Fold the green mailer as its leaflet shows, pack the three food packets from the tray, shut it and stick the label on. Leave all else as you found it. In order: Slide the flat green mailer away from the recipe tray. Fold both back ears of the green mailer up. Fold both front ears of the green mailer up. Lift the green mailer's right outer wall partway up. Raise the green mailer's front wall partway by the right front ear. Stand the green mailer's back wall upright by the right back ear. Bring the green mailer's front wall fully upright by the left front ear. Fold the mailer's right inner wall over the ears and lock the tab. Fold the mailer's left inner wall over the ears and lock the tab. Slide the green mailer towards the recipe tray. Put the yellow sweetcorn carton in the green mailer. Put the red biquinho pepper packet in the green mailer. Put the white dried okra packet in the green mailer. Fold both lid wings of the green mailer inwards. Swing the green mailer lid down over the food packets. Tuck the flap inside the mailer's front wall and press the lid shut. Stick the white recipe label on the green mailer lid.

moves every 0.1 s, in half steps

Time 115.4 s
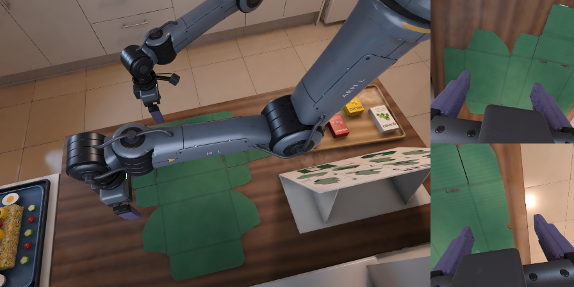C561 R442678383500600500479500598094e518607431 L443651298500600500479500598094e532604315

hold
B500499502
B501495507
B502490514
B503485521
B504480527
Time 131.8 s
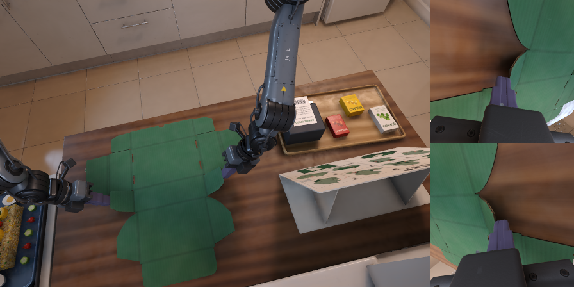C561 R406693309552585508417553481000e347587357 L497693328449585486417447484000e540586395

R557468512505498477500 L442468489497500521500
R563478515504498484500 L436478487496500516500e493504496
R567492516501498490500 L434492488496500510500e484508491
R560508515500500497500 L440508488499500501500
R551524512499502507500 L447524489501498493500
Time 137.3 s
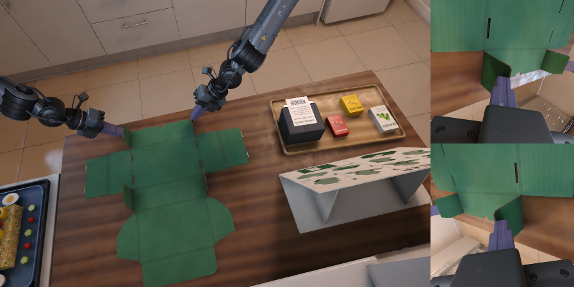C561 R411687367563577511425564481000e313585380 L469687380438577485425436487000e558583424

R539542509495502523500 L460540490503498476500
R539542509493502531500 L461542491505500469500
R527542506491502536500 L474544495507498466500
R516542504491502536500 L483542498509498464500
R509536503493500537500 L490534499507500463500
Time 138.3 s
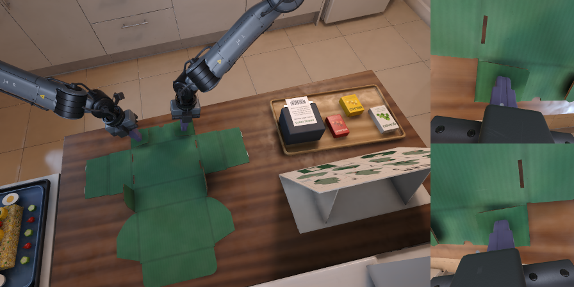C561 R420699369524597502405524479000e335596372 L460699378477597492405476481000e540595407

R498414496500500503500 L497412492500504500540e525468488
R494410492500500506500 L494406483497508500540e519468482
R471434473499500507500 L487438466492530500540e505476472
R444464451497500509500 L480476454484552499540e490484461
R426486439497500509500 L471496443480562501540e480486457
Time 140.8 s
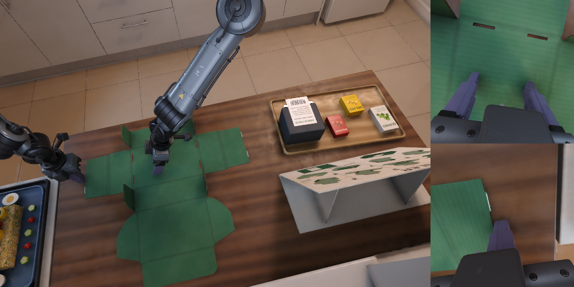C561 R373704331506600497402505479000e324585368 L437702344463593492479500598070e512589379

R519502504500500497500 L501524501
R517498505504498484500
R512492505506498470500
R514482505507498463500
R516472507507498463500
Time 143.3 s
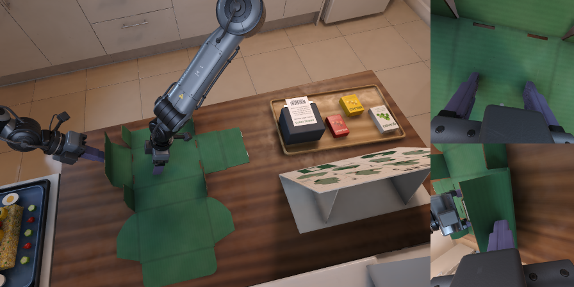C561 R406676338557582507420557480000e315580372 L437702344463593492479500598070e512589379

R560488512e528510482
R553488511500500503500
R532454510499500510500
R506424517499500518500
R485444546498500526500
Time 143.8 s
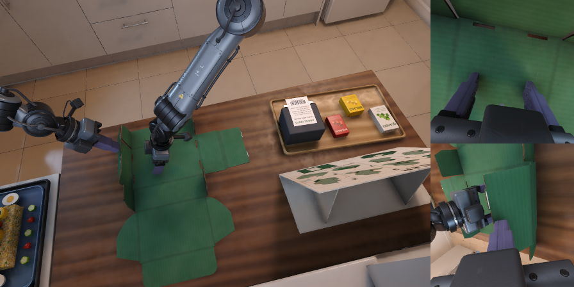C561 R418665342551586507416551479000e319579367 L437702344463593492479500598070e512589379

R476484582498500526500
R474512601499502524500
R473524603498502523500e498512511
R473528603498500523500
R474534599498500523500
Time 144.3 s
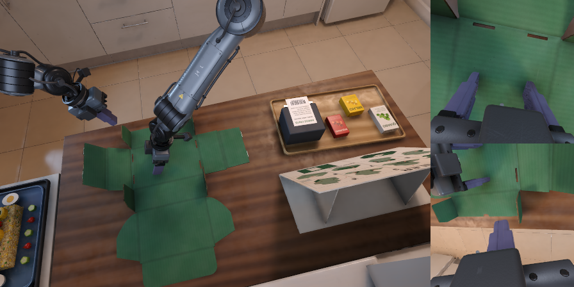C561 R411667367530595504407530479000e318581370 L437702344463593492479500598070e512589379

R479554581498500523500
R481576562498500526500
R486594539499500524500e553548505
R491596522498500520500e554544504
R495560509499500513500
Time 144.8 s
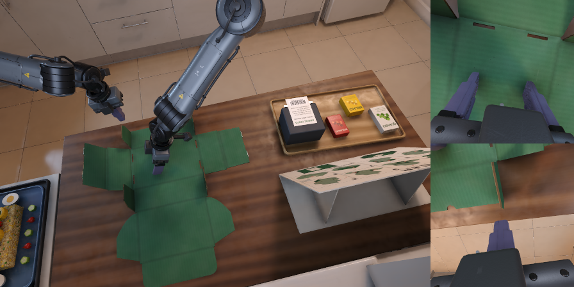C561 R407688382508600502403509479000e329593372 L437702344463593492479500598070e512589379

R497520503499500504500
hold
hold
hold
hold
R496500499
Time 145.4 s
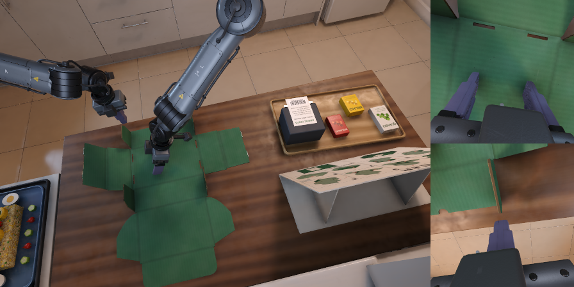C561 R407691383507600501402507479000e331594372 L437702344463593492479500598070e512589379

hold
hold
hold
R496510502
R496520499
R498516490
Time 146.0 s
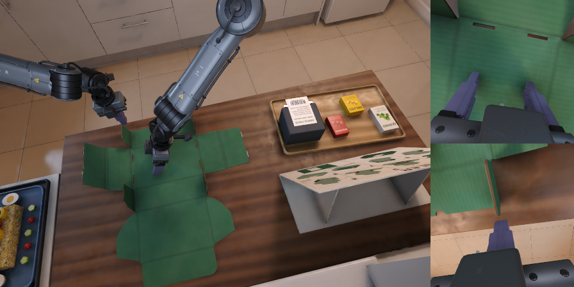C561 R406693382507600501402507479000e331595373 L437702344463593492479500598070e512589379

R502504480
R503490476
R502482477
R503478473
R503476467
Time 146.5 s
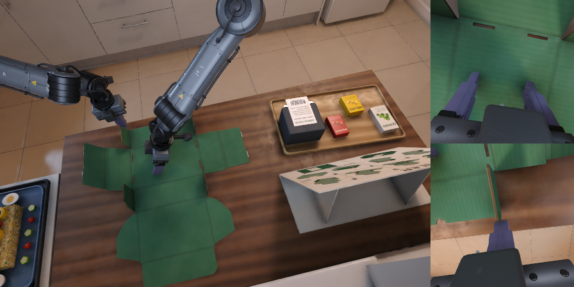C561 R407691378507600502403507479000e332594371 L437702344463593492479500598070e512589379

R506474459
R507472454
R511476447
R511482442e516484474
R510492436
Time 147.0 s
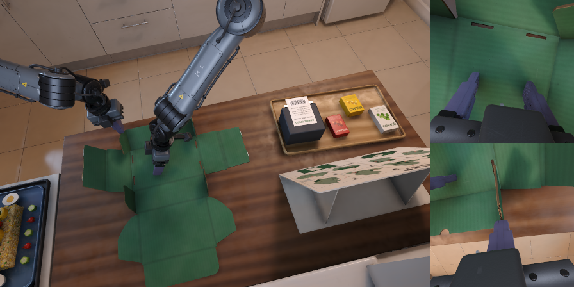C561 R410684367507600502403507479000e334590366 L437702343463593492479500598069e512589379

R509502437
R508514445
R505514450
R503476465
R505434472497500500500
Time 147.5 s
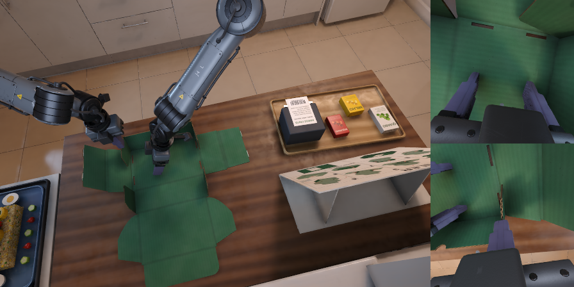C561 R413682353507600502402507479000e338588361 L437702343463593492479500598069e512589379

R509444446494500500500e509470473
R515480416496500499500e527476471
R520500402497500500500e540484472
R520506399497500500500e549488474
R520506399496500499500e550488476
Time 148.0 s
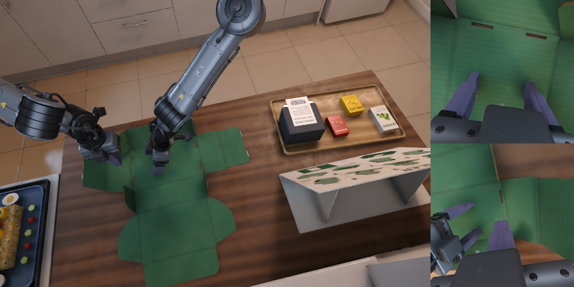C561 R418675330507600498403507479000e346582354 L437702343463593492479500598069e512589379

R519506400496500499500e554486477
R519508400496500499500e563486476
R520508399494500500500e571484479
R518514402494500500500e586484481
R517526412e599484491
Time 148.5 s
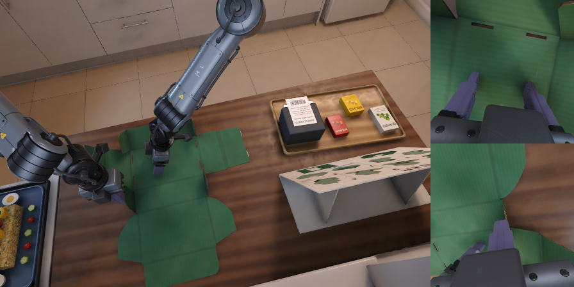C561 R424678302508600494403507478000e366578348 L437702343463593492479500598069e512589379

R508554447496500499500e588506508
R499578486494500500500e566526523
R492560506e536524520
R496522504e509510508
Re497500503
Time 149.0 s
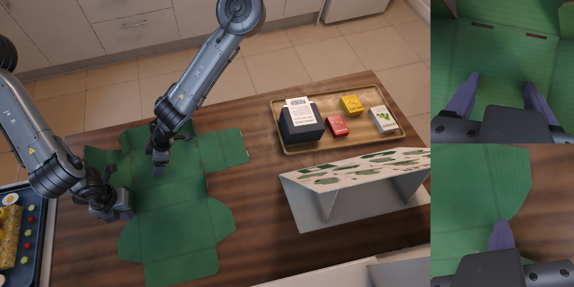C561 R425690295509599492403507478000e382581351 L437702343463593492479500598069e512589379

hold
hold
hold
hold
R497504503
hold
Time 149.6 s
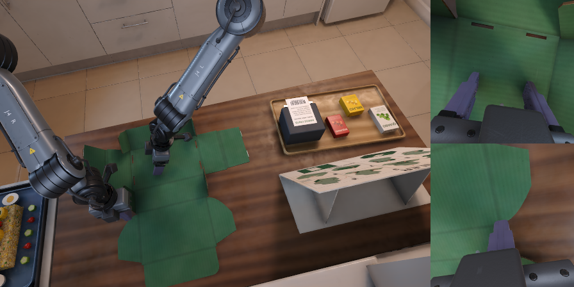C561 R425690295509599492403507478000e382581351 L437702343463593492479500598069e512589379

R499502504
R497502503
hold
hold
R499512501
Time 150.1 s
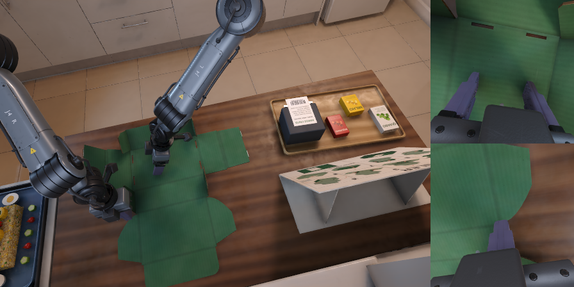C561 R425691296509599492403507478000e382581351 L437702343463593492479500598069e512589379

R499522501500498500500
R496518513
R492504520
R490490523
R494482524
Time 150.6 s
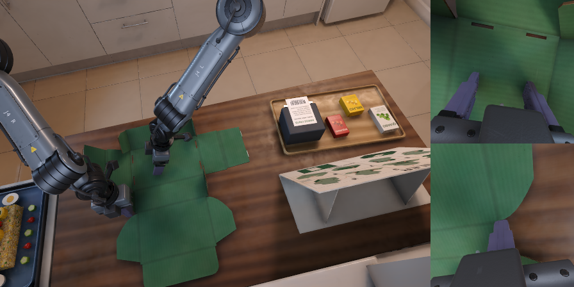C561 R425692299509599491403507477000e377583352 L437702343463593492479500598069e512589379

R493480529
R490480534
R489480541499498499500
R486482550493498499500
R484486559486500498500
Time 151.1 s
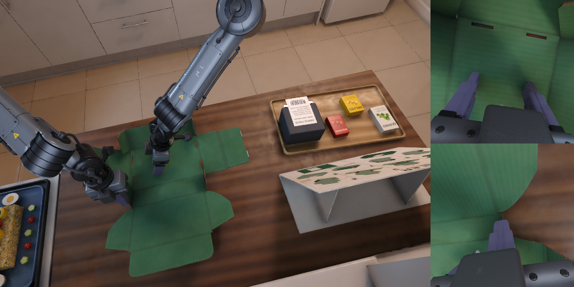C561 R423684306510598484403507477000e360582351 L437702343463593492479500598069e512589379

R484488564481500496500e414504519
R481496570477498495500e422504523
R483506571477498495500
R484516564480500495500
R485522551483500498500
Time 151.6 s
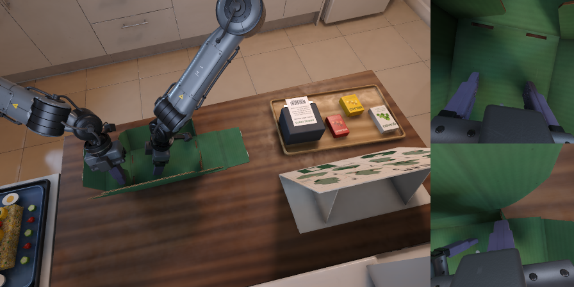C561 R420682321516592463403506475000e340584357 L437702343463593492479500598069e512589379

R486526542490500499500
R490528532
R492524517
hold
hold
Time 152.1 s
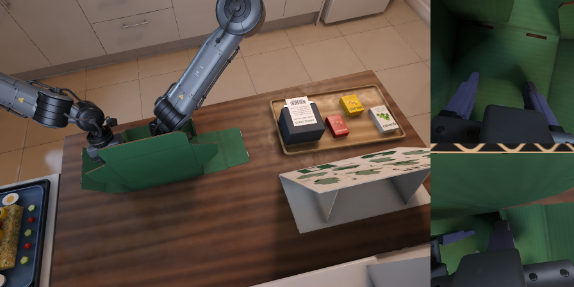C561 R419684326516590460403506475000e337585360 L437702343463593492479500598069e512589379

hold
L500490506
L500456506500502500525
R497514500 L499418501500500494500e532454478
L503400500501500487500e524442468
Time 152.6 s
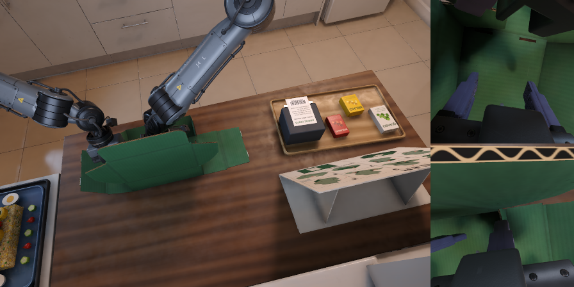C561 R419684327516590460403506475000e337586360 L437690344467594492479501598079e517584377

L509400505502500483500e519444471
L523412516501498482500e520450478
L549444535501498482500
L574476555502500480500
L589494566504500481500
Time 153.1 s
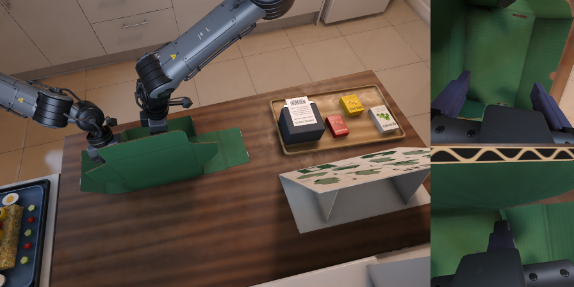C561 R419684327516590460403506475000e337586360 L450674353483598493479503598094e525573374

L587500565502498483500
L587500565501498484500e550484525
L584506562501500484500
L564536546501500487500
L538564527501498490500
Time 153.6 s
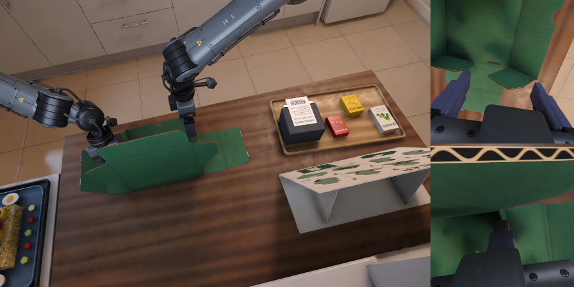C561 R419684327516590460403506475000e337585360 L471679369497600494478505597094e538571381

L520552502
L512522478496500499493
L509502464
L510496457496500499486
L511502450
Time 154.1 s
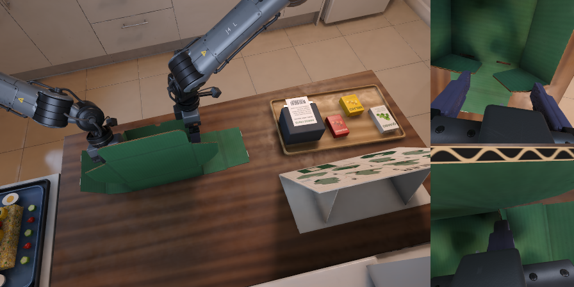C561 R419684327516590460403506475000e337585360 L473682362498600493478507597089e537573382

L512514449500500500500
L511526453507500501500e480500484
L510530463511500502492
L505524483507500501500
R497508500 L500514497
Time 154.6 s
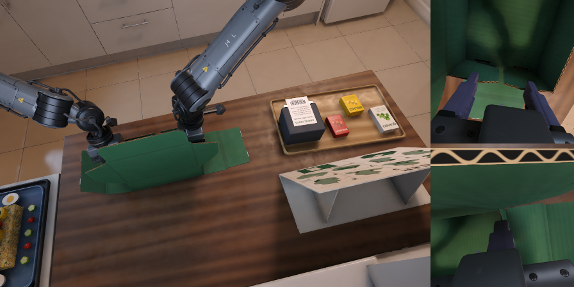C561 R419684327516590461403506475000e337586360 L476685352496600500478499598072e533572378

R497480503e494488495 L500514500
R495448509501500499500e477478495
R487430520508496488500e449468505
R479438535518492478500
R463454531522492474500
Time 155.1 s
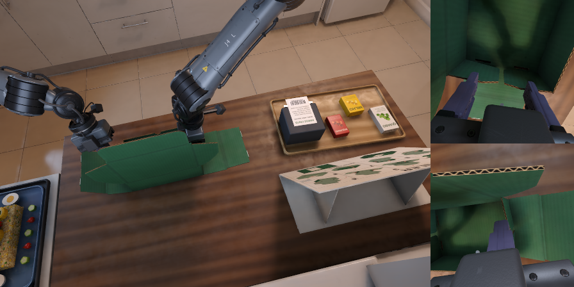C561 R415670332527591469406519473000e326579361 L476685352497600499478500598072e533573378

R453468519523492472500
R437482507522492471500
R425494496522492471500
R419500490522492471500
R419500490522492471500
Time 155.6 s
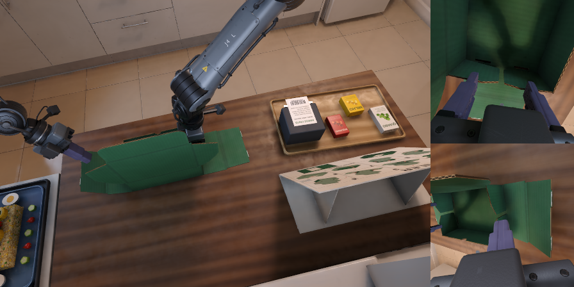C561 R396667332553584491417549473000e307569372 L476685352497600499478500598072e533572378

R420500492522492471500e472476521
R420502492522492471500e486482506
R423504491522490471500e497496500
R429510494522492474500
R449534496516494480500
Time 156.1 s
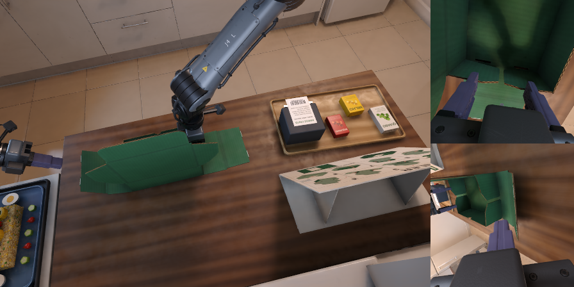C561 R375669329573568511435573480000e303566375 L476685352497600499478500598072e533573378

R472564498509496487500
R494586503
R506590503
R506558503500500500500
hold
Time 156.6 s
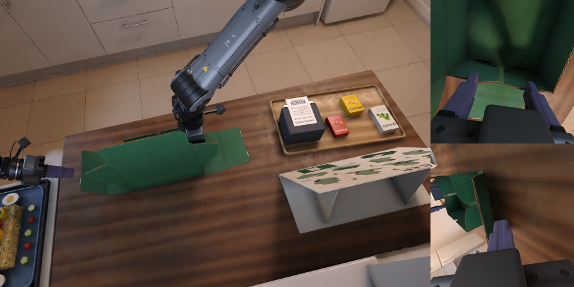C561 R375687330576564514439577481000e316579370 L476685352497600499478500598072e533573378

R496502499
hold
R501502501
R519516506
R539528511
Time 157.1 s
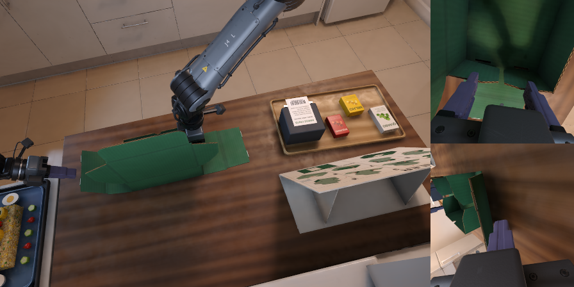C561 R377690331575564514438576481000e317581370 L476685352497600499478500598072e533573378

R554524515
R554512512500502503500
R544498511499502510500
R531486507496502519500e483478498
R526478505495502523500
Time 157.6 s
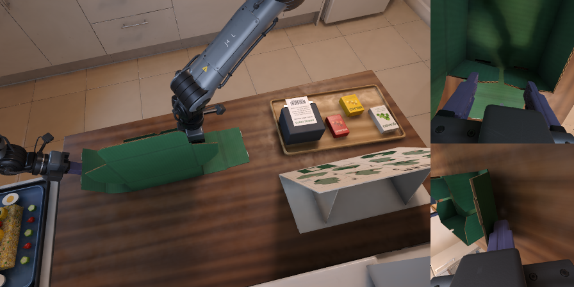C561 R390690334569571512431570481000e318582370 L476685352497600499478500598072e533572378

R530478506494500521520
R527470506495500517500
R524462506498500514540
R527464506498500511540
R537472507497500509540 L500514503
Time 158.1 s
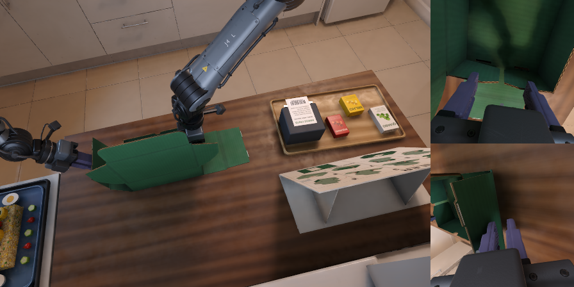C561 R398681335558581508421558479023e315576369 L476685352497600499478501598071e533572378

R547484511500500506540
R557494512501500501535
R567504516
R574510517e540522483
R570522519496500499500e539526487
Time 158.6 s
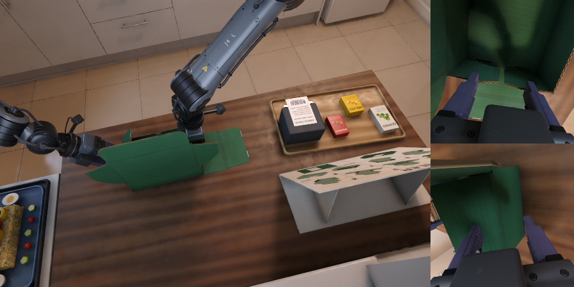C561 R415682339557582508421557479065e322580365 L476685352497600499478501598071e533572378

R559530519492500500500e537530496
R535528516492500514500
R514522508493502529500
R504518501493504534500
R501518501493504537500
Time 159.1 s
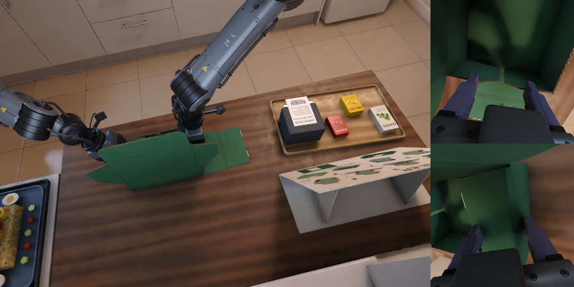C561 R422687341539592501411538476065e332585362 L476685352497600498478501598071e533572378

R500518500493504537500
R497518500493504537500
R494520500493502537500
R496522499490502537490e579508480
R489530498490504537500
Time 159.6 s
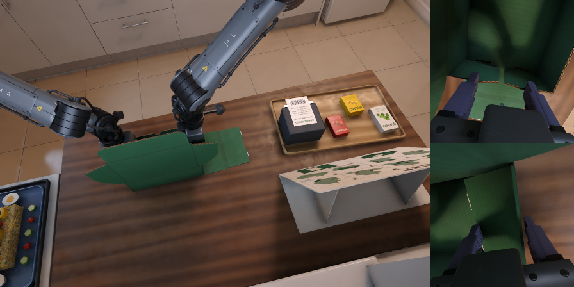C561 R422693341506600492403504477065e350587356 L476685352497600498478501598071e533572378

R481538496493504537483
R474542498494502536500
R474536498494502530468
R482524499496502519500
R493514502497502506490
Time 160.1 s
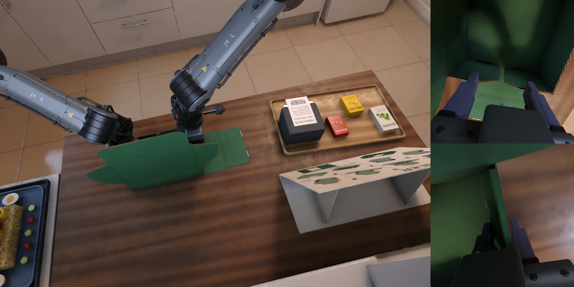C561 R415700339482598488404480480028e366591357 L475685351497600498478501598071e533572378

R502514504493500496490
R500512503486498492490
R501510499480498487490
R504506493477498484490e459492497
R508502488475498482500
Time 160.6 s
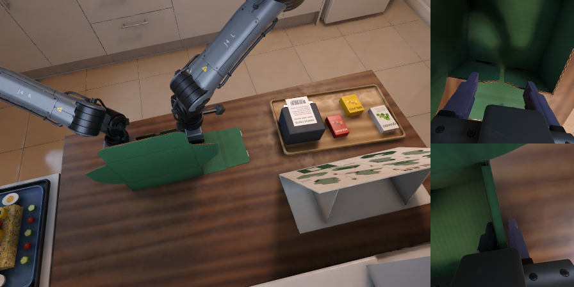C561 R416700337496596474403490480019e357590357 L475685351496600498478501598071e533573378

R508498486474496484494
R508496483475496482500
R508496483475498482500
R502498489483500489500
hold
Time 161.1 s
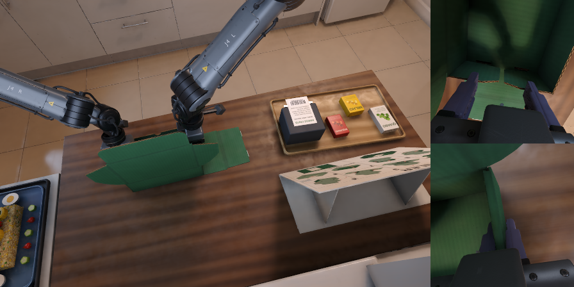C561 R418699334510590458402500478015e349586356 L475685351496600498478501598071e533573378

hold
R497500497499500501493
R497500497499500501493
R499500499500500500493
hold
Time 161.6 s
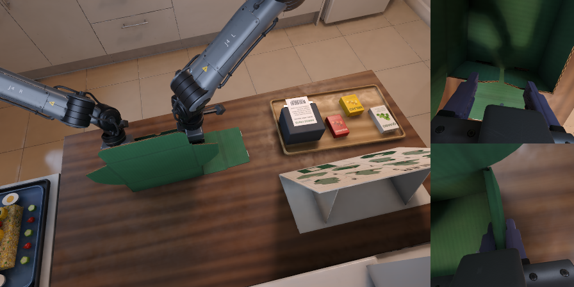C561 R418699334509590458403499478013e349587356 L475685351496600498478501598071e533573378

hold
R499500499500500500494
R499500499500500500494
R499500499500502500494
hold
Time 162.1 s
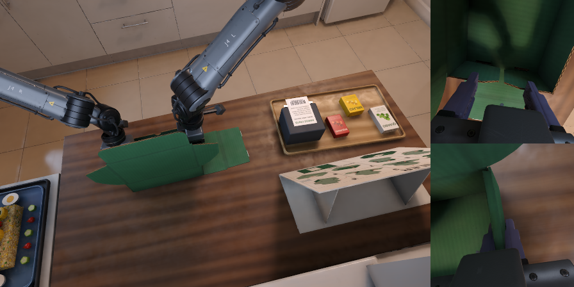C561 R418699334509590458403500478012e349586356 L475685351496600498478501598071e533573378

hold
R499506499500500500504
R499512499
R499516499
R499522499
R499526499
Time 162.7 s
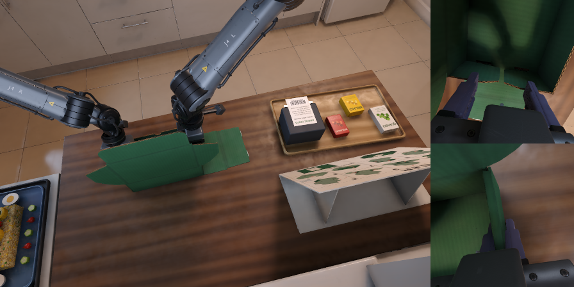C561 R418700334510590457403500477013e349587356 L475685351497600498478501597071e533572378

R499530499e517510502
R497532500500502500504e520510502
R497534500e517514505
R499536501
R499538501499500501509
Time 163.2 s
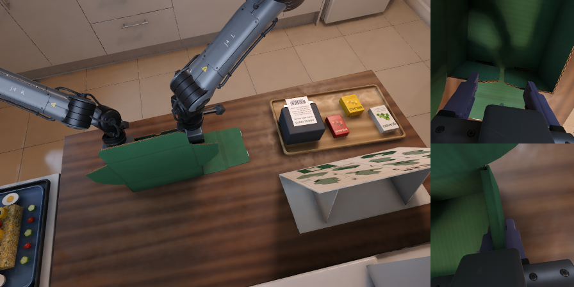C561 R418701334509591459402500478015e350587356 L475685351497600498478501598071e533573378

R497538500
R499536499
hold
hold
hold
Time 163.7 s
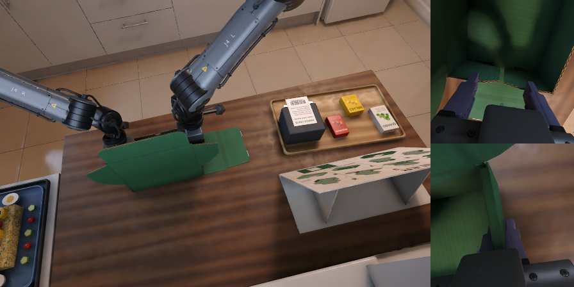C561 R418702335508591460402499478014e351587356 L475685351497600498478501598071e533573378

hold
R500530497 L503484506
R500526497 L507460507501496501460
R498522496 L534460507501472501460
R498518496 L564476513501446501460
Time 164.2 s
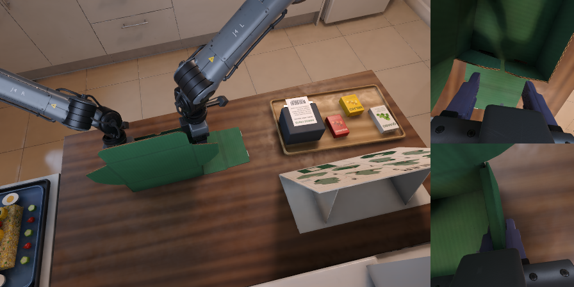C561 R417702335508591460402499478014e350588356 L481679353496600499463500593060e538570380

R500514497 L577490517500434503460e564488551
R500510497 L574496517500432503460e557490553
R500506497 L570506516502432504462e549496553
R500502497 L567520516502432504500
R499504499496500499500 L564534516501434501500
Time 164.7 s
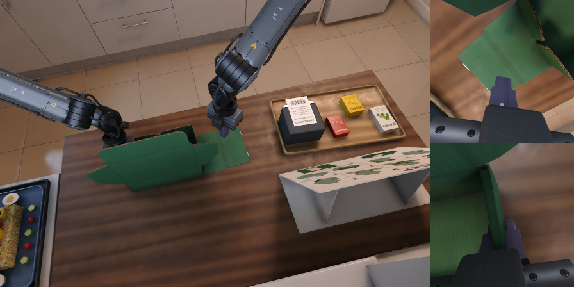C561 R418701334509591459402500478014e350587356 L500681358495600497414497551000e553569395

R499504499 L559544513501434501500
L556552514500434503500
L557554515500434503500
L556554514500432503500e507518531
L551552512499438501500
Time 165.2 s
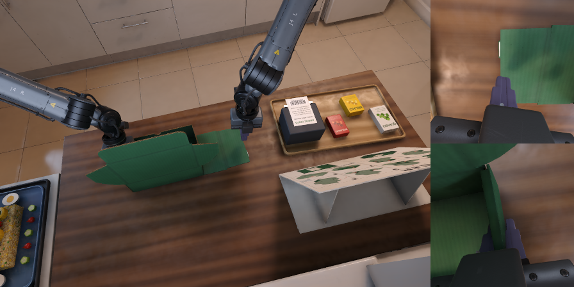C561 R417701334509591459402500478014e350587356 L516695362496600494401495489000e556574406

L531532507499462501500
hold
hold
hold
L500520500
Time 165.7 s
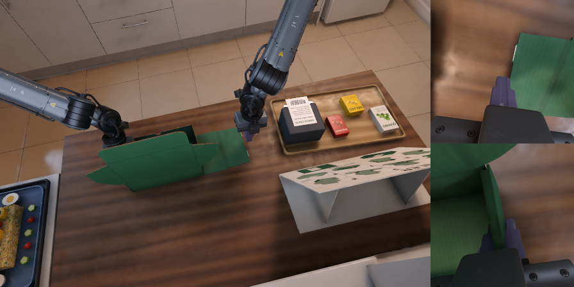C561 R417701334509591459402500478014e350587356 L519698362496600493403494478000e557576408

L499536501500498500500
L497532503
L497520500
L491510497
L483504495
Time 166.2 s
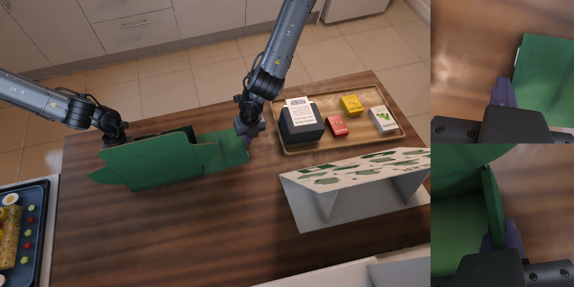C561 R417701334509591459402500478014e350587356 L518704362496600494403495477000e554580407

L483498495498502514500
L489492498494502530500
L490482499490502537500
L490474499490502537500
L484466496493502534500e522478523
